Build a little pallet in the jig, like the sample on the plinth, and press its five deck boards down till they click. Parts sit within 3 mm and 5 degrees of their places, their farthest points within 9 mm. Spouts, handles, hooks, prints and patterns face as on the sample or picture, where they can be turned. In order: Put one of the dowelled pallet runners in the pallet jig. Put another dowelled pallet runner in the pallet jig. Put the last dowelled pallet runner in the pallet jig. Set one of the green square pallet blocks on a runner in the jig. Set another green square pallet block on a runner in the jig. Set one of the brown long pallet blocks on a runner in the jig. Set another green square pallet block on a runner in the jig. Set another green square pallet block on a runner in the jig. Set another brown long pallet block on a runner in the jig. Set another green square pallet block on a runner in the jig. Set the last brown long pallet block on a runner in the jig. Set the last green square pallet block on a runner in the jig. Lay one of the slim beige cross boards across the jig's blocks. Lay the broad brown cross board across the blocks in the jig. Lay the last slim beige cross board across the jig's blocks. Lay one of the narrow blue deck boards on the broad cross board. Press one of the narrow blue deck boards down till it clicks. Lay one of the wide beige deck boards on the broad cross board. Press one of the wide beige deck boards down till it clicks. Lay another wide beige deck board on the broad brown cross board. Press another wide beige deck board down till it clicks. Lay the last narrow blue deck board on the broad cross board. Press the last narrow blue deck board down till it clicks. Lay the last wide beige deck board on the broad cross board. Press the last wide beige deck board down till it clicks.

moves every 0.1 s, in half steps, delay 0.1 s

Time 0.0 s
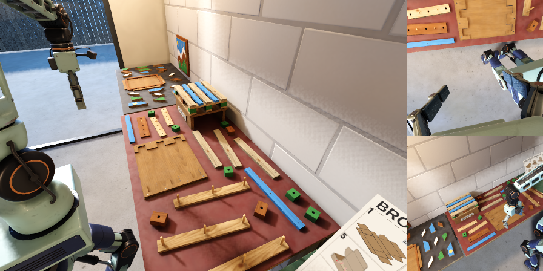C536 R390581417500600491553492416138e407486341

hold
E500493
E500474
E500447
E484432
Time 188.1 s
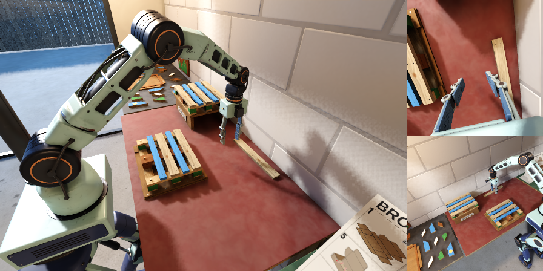C536 R538628424499600500590501544062e483521368

R602528512
R577538509
R545540507
R518524504
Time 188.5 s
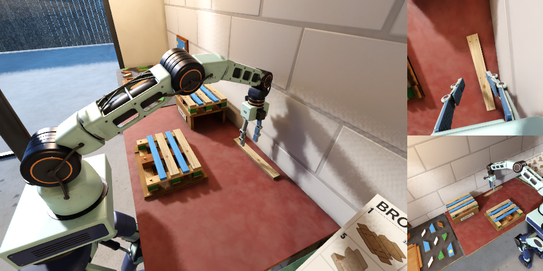C536 R559634426499600499589501545062e493541374

R506506502
hold
hold
R501518498
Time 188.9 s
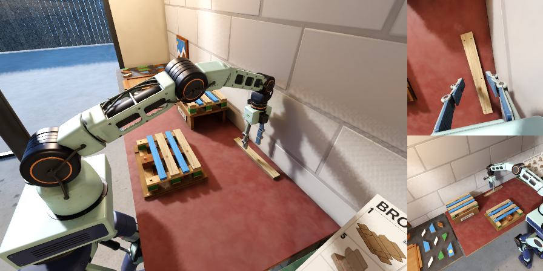C536 R561637426500600500589500545062e494545374

R501536494
R501550492
R502548496
R501538498
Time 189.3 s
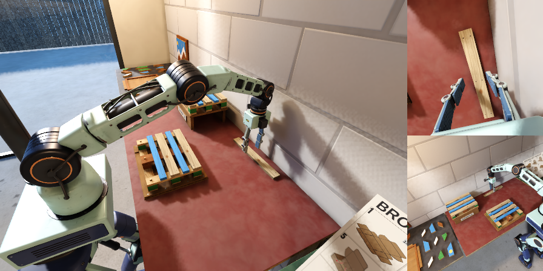C536 R561644425500600500589500545062e495547374

R500526500
hold
R502504501
R500500500500500500460
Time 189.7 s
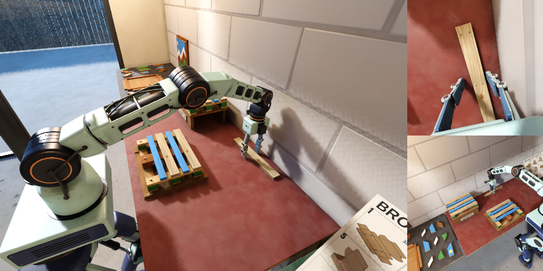C536 R562650425500600500589500545062e496550375

R500500500500500500460
R500500500500500500460
R500500500500500500460
R500500500500500500460
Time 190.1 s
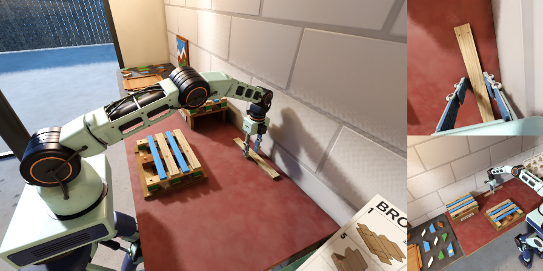C536 R562650425500600500589500545040e496550375

R500500500
R500496500
R498476499
R494450499
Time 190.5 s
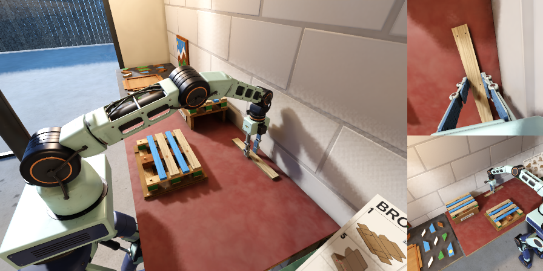C536 R562649425500600500589500545035e496550375

R479424498
R459416495
R434424491500502500500
R414442487
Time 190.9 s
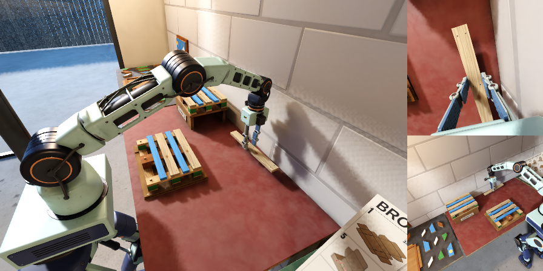C536 R557636425501600500589499545035e492537372

R402460486499502502500
R399474487
R396488488
R394494487
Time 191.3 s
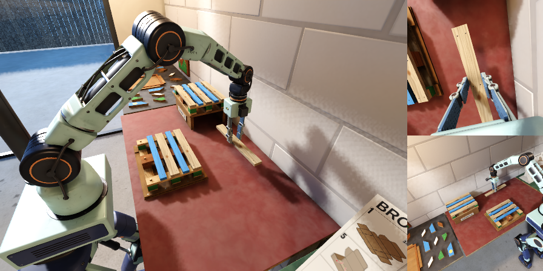C536 R537626422501600501590499544035e480517366

R395498485499502502500
R393500486
R393500486
R395498485499502502500
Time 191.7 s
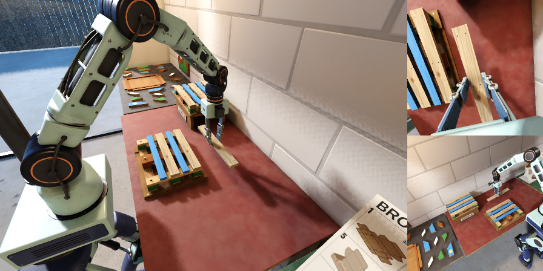C536 R514626419501600501590499543035e468505363

R393500484
R395500485
R396500488
R396500488
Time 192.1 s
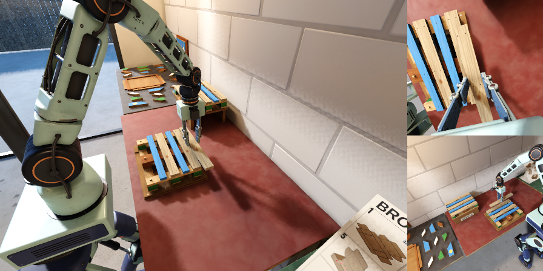C536 R491626416501600501591499542035e456497360

R395500485499502502500
R395500485
R394502487
R394506487499502502500
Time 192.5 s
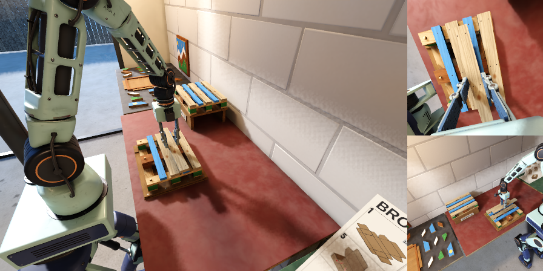C536 R468626413501600501591499541035e445491358

R397510486
R403516486
R430526489
R461532494
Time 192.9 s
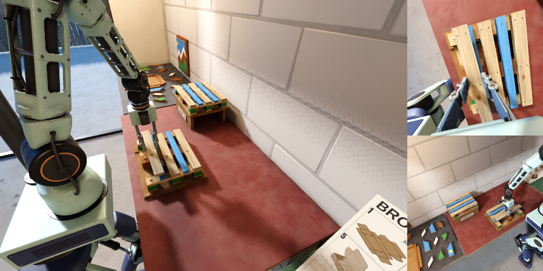C536 R446628411501600501592499540035e436489357

R484524497
hold
R500500500
hold
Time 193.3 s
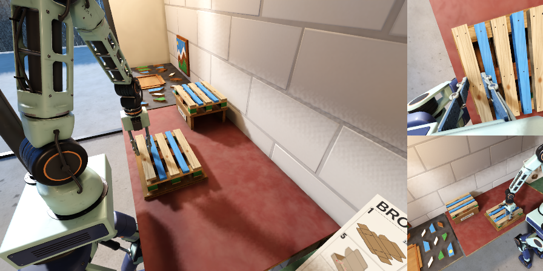C536 R441633410500600501592500540035e436490360

R502502501
R500510500500502500500
R500518500
R500522500
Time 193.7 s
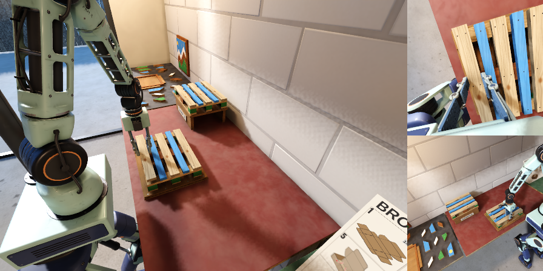C536 R441633410500600501592500540035e437490361

R500518500
R500512500
hold
hold
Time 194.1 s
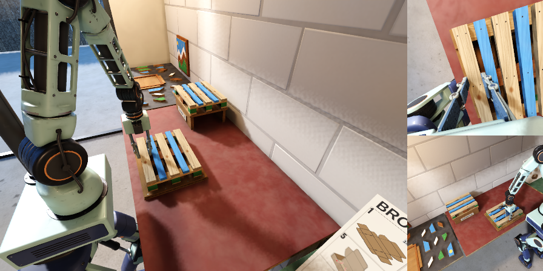C536 R441637410500600501592500539035e438492364

R500504500500500500510
R500502500500500500504
hold
R500496500
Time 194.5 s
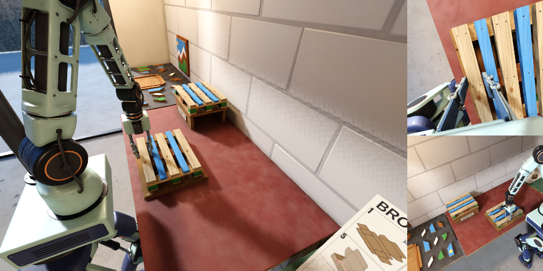C536 R441637410500600501592500539041e438492364

R500486500
R500478500
R500482500
R500490500
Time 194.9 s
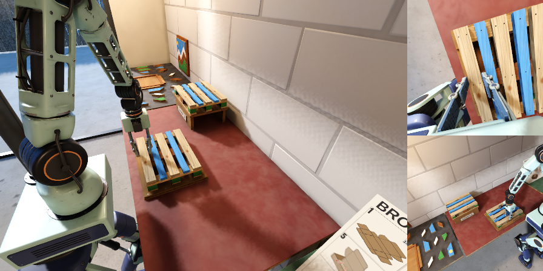C536 R441634410500600501592500539039e437491361

hold
hold
R500500500500500500461
hold
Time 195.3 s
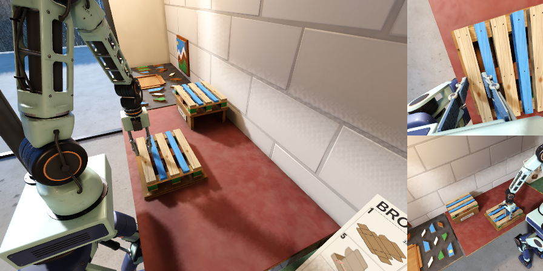C536 R441633410500600501592500539039e436490360

hold
hold
hold
hold
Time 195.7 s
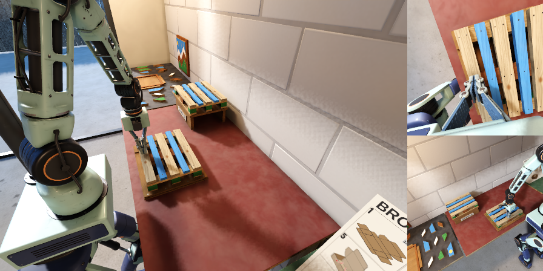C536 R441633410500600501592500539000e436490360

R500502500
R500510500
R500520500
R502522501
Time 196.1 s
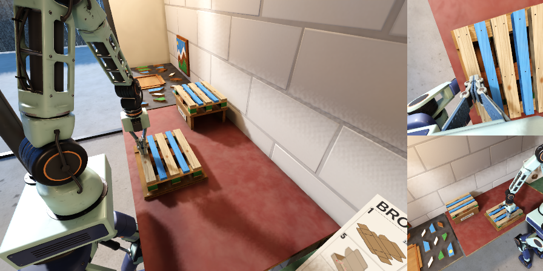C536 R441634410500600501592500539000e437490361

R500522500
R500524500
R500530500
hold
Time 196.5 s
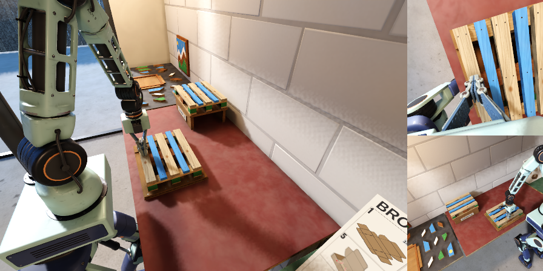C536 R441636410500600501592499539000e438491364

R502532501
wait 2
R500516500
R500504500
R500502500e511500496
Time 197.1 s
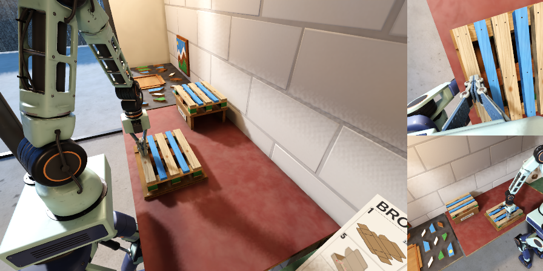C536 R441636410500600501592500539000e438491363

Re526502496
Re533504495
Re535506494
Re540508493
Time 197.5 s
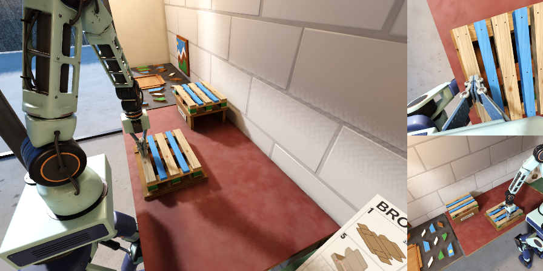C536 R441636410500600501592499539000e441492362

Re543510492
Re543512490
R500502500e546514489
Re550518489
